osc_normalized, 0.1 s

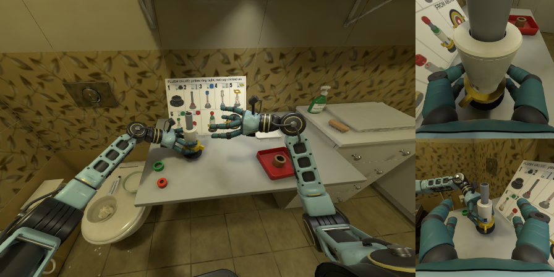R 531 -141 1040, 51 84 -18, 85 -52 0, 108, tips 18 -62 131, 19 62 131, -19 62 131, -19 -62 131. L 597 -35 903, 11 -89 -45, -99 -12 0, 43, tips 18 31 131, 19 -28 131, -19 -43 131, -19 44 131. Base. Head -11 41. Camera 137 -17 1322, 73 -15 -66, -20 -98 0

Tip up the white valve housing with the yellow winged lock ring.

[0.007, 0.022, -0.003, 0.009, -0.030, 0.002, -0.93, 0.000, 0.000, 0.000, 0.000, 0.000, 0.000, 0.000, 0.000, 0.000, 0.000, 0.000, 0.000, -0.002, 0.004, 0.080, -0.010, 0.017, 0.014, 0.50, 0.000, 0.000, 0.000, 0.000, 0.000, 0.000, 0.000, 0.000, 0.000, 0.000, 0.000, 0.000, 0.000, 0.000, 0.000, 0.000, 0.000]
